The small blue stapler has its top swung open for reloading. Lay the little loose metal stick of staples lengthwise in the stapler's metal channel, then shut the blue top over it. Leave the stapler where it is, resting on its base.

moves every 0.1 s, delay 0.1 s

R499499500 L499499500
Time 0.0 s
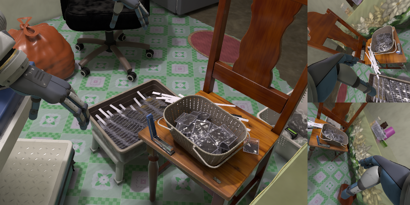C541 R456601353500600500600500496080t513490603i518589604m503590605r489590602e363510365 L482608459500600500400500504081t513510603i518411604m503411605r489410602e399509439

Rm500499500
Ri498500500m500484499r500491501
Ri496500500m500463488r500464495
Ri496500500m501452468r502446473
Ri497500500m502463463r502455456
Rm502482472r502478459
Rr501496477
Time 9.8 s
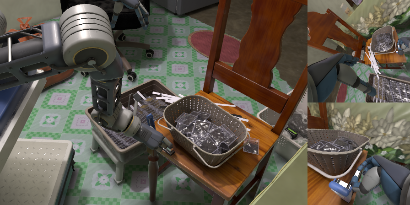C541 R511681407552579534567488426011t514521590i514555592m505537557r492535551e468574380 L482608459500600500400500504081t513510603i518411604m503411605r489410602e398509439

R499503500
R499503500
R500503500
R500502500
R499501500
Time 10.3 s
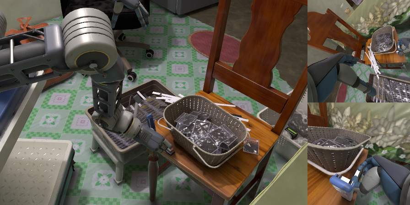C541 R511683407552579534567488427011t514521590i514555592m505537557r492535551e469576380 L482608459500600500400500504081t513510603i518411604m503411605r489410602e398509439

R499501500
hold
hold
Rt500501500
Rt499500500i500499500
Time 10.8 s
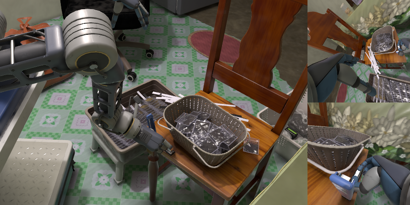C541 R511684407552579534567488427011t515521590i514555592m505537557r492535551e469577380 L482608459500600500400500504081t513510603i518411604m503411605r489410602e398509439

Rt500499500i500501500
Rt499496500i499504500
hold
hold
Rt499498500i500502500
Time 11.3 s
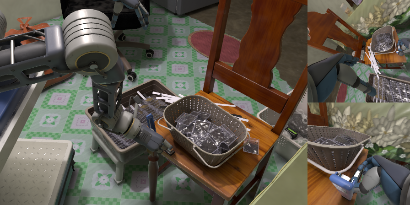C541 R511684407552579534567488427016t515518590i514558592m505537557r492535551e469577380 L482608459500600500400500504081t513510603i518411604m503411605r489410602e398509439

hold
R499499500t499498500
R499495500
R498489498
R494486494501500498500t500501500i500501500m500500501r500500501
R490487489502499496500t500502500m500500503r500499503
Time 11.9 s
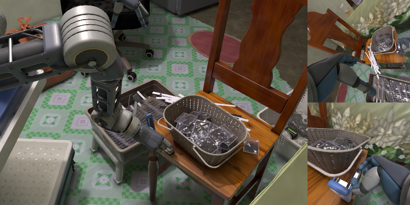C541 R510680406552578535567488426018t514517590i514559592m505537557r492535551e468573379 L482608459500600500400500504081t513510603i518411604m503411605r489410602e398509439

R489489488502499495500m500500504r500499504
R491490489502499495500m500500504
R494494494r500500502
R498498498501500499500
Rm500500501
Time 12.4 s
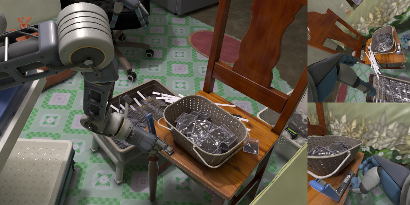C541 R507677402556573538567486427017t514519590i514560592m505537562r492534555e468572376 L482608459500600500400500504081t513510603i518411604m503411605r489410602e398509439

hold
R498498501i500499499
R491496507498502498500t500503500i500497499m500500499r500500499
R484493515496503496500t500501500i500499500m500500501r500500501e499504518
R476491524495504495500t500502500i500498500m500500499r500500499
R474489528495505494500t500500501i500501500m500500501r500500501
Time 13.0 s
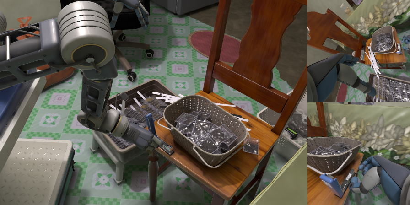C541 R502675406560573533564481426014t514520590i514558591m505536562r492534555e467573383 L482607459500600500400500504081t513510603i518411604m503411605r489410602e398509439

R483491528496504495500
R495494524497502496500i500501500
R504497518498501498500
R509498513t500500499
R507498507
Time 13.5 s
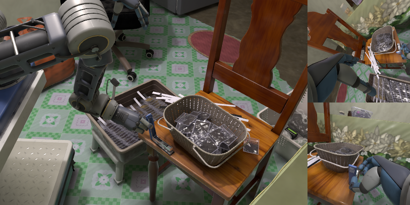C541 R498672418566570526559473424015t514520591i514559591m505536563r492534556e465575394 L482608459500600500400500504081t513510603i518411604m503411605r489410602e398509439

hold
hold
hold
Rt500505500i500496500
hold
Rt501504500i501496500
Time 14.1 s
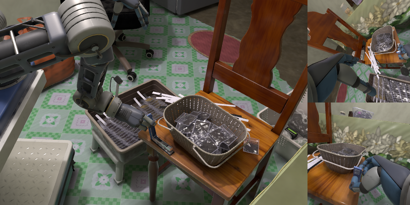C541 R500671420566570526559473424010t514523590i514556591m505536563r492534556e465575394 L482608460500600500400500504081t513510603i518411604m503411605r489410602e398509439

Ri501496500
Rt500501500i500496500
Rt500497500i500496500
Ri500496500
Rt500496500i501496500
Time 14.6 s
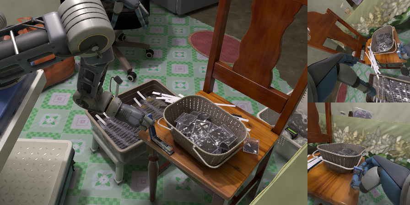C541 R500671420566570526559473424007t514524590i515552591m505536563r492534556e465575394 L482608460500600500400500504081t513510603i518411604m503411605r489410602e398509439

Ri501496500
Ri501496500
Ri500496500
Ri500496500
Ri500496500
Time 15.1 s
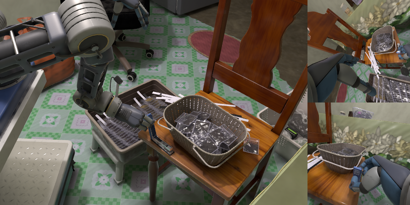C541 R500671420566570526559473424007t514521590i516546591m505537563r492534556e465575394 L482608460500600500400500504081t513510603i518411604m503411605r489410602e398509439

Rt500503499i500499499m500500499r500500499
Rt500504500i500498500r500500499
Rt500505500r500500499
Rt500504501r500500501
Rt500505500m500500501r500500501
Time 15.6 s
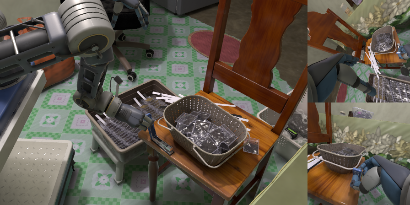C541 R500671420566570526559473424002t515525590i516543592m505536562r492534555e465575394 L482608460500600500400500504081t513510603i518411604m503411605r489410602e398509439

Rt500503500
Rt500502499i500497498m499500500r500500499
Rt500504498i501495497m500500498r500500498
Rt501506497i502493496m500500497r500500497
R501499497504500502500
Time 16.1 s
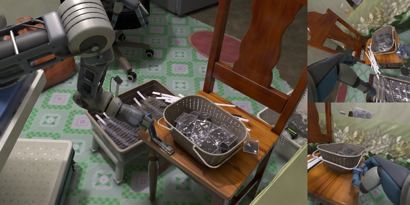C541 R500671420566570526559473424000t514527590i516543592m505536561r492534554e465575394 L482608460500600500400500504081t513510603i518411604m503411605r489410602e398509439

R504497492510500505500t501507497i502493496m500500497r500500498
R505496489515500508500r500500498
R504497489517499508500m500500497r500500498
R504498489517499508500r500500498
R505499490516499510500
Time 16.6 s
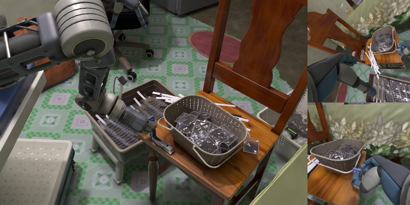C541 R501671416558569542561496421000t515528590i516542592m505536557r492534551e466570383 L482608459500600500400500504081t513510603i518411604m503411605r489410602e399509439

R506499491515498511500m500500497r500500498e500491458
R506500491515498511500e499493458
R506501491515498511500
R506501492514498512500m500501498r500501498
R507502493513498512500
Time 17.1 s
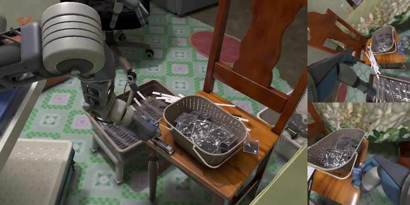C541 R504671412543565562561530426000t515528590i516542592m505536554r492534549e466565362 L482607459500600500400500504081t513510603i518411604m503411605r489410602e398509439

R506502493513498512500
R506503493513498512500
R507504493513498513500r500501499
R507505495512498514500
R507505495510498516500
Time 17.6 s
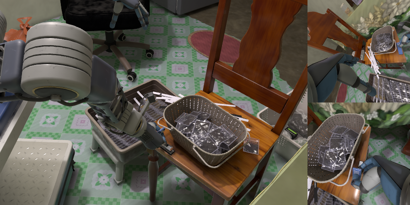C541 R507673409527556578552560439000t515528590i516542592m505537553r492535547e464566346 L482608459500600500400500504081t513510603i518411604m503411605r489410602e398509439

R506504497507499514500
hold
hold
hold
hold
hold
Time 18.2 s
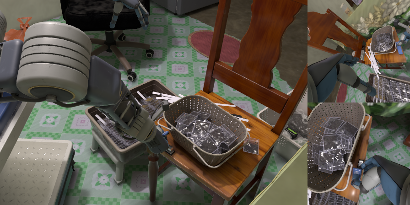C541 R509674408518553583543572445000t515528590i516542592m505537553r492536547e463565345 L482608459500600500400500504081t513510603i518411604m503411605r489410602e398509439

hold
R499499501
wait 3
Rt501504499i501496498
Rt501500500i500499500
Rt500498500i500502500
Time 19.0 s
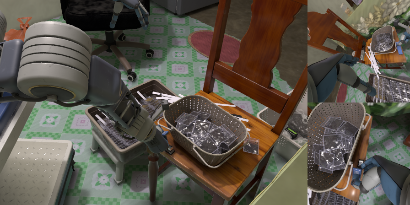C541 R509674408518553583543572445000t515528591i516542592m505537553r492536547e463565345 L482608459500600500400500504081t513510603i518411604m503411605r489410602e398509439

Rt500495500i499504500
Rt499490499i498515499m500499502r500499502
Rt499488500i498519499m500500505r500499504
Rt499494500i498514499m500500505r500500505
Rt499499500i499506500m500500505r500499505
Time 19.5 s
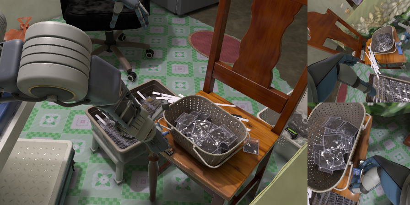C541 R509674408518553583543572445018t514517590i514558591m505537556r492535549e463565345 L482608459500600500400500504081t513510603i518411604m503411605r489410602e398509439

Rt500502500m500500505r500499505
hold
R500498500498498498500m500500503
R501497499493495493500r500500501
R502497498489495489500
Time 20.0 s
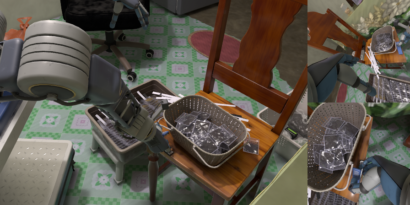C541 R509674408517554582546569444018t514518590i514561592m505537562r492534555e463565345 L482608459500600500400500504081t513510603i518411604m503411605r489410602e398509439

R503498497487498487500
R504499496486500487500
R504500496486500487500
R506501495486500487500
R507503494487500487500
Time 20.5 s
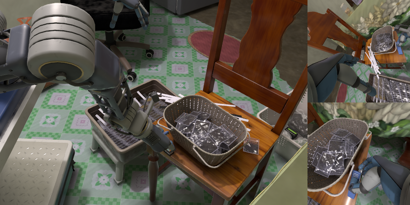C541 R512674406529568568561542432018t514518590i514561592m505537562r492534555e464563354 L482608459500600500400500504081t513510603i518411604m503411605r489410602e398509439

R508505493489500489500
R508509492491500492500
R507510494494500495500
R505509495
R503506497
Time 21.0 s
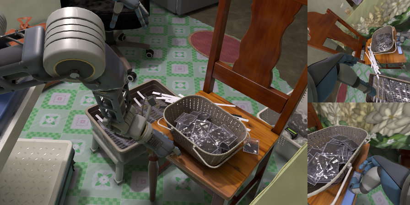C541 R516679402539573556565521427018t514518590i514561592m505537562r492534555e467567362 L482608459500600500400500504081t513510603i518411604m503411605r489410602e398509439

R502504497
hold
R500501500
hold
hold
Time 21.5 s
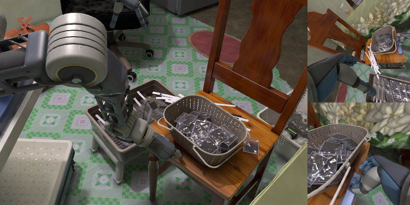C541 R517681401539573556565521427018t514518590i514561592m505537562r492534555e467570361 L482608459500600500400500504081t513510603i518411604m503411605r489410602e398509439

R499499500
R498495498t498489503i499512503
R495487496t498482507i499514506
R490479491t498485506i499513506
R484475486t500493504
R479473481
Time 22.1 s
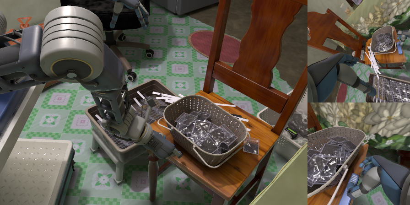C541 R515676399539573556565521427039t512504596i513574597m505537562r492534555e466565360 L482608459500600500400500504081t513510603i518411604m503411605r489410602e398509439

R477472480
R478473480
R480476482
R484482486
R490488491
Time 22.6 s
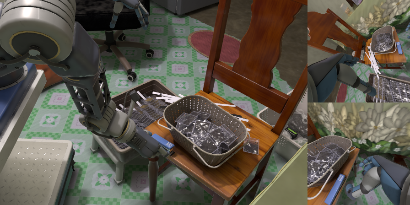C541 R503662389539573556565521427041t513503598i512576598m505537562r492534555e456548351 L482608459500600500400500504081t513510603i518411604m503411605r489410602e398509439

R495493496
R498497499
hold
hold
hold
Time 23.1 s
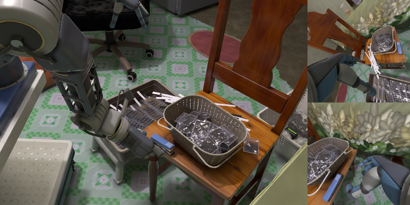C541 R501659387539573556565521427041t513503598i512576598m505537562r492534555e454547350 L482608459500600500400500504081t513510603i518411604m503411605r489410602e398509439

hold
hold
hold
hold
hold
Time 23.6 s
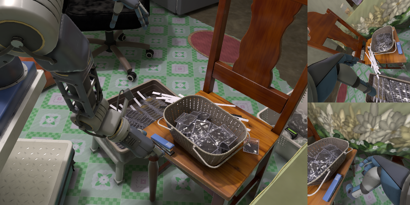C541 R501659387539573556565521427041t513503598i512576598m505537562r492534555e454547350 L482608459500600500400500504081t513510603i518411604m503411605r489410602e398509439

hold
hold
hold
hold
hold
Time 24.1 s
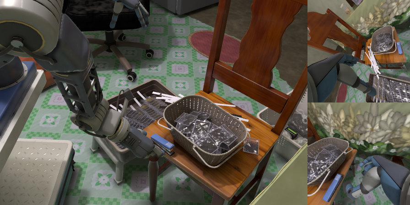C541 R501659387539573556565521427041t513503598i512576598m505537562r492534555e454547350 L482608459500600500400500504081t513510603i518411604m503411605r489410602e398509439

done
